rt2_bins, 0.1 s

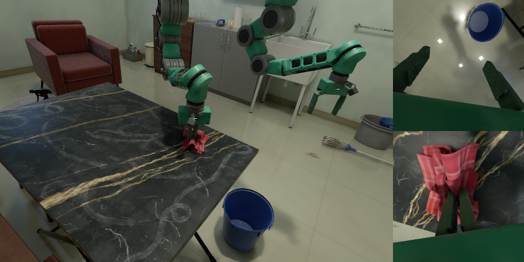R 401 -143 754, 1 0 -100, 7 -100 1, 7. L 279 427 849, 0 0 -100, 0 -100 0, 104. Base. Camera 1068 -213 1244, -83 11 -55, 7 99 9

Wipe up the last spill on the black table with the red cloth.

0 130 140 128 128 128 128 245 128 128 128 128 128 128 0 128 128 128
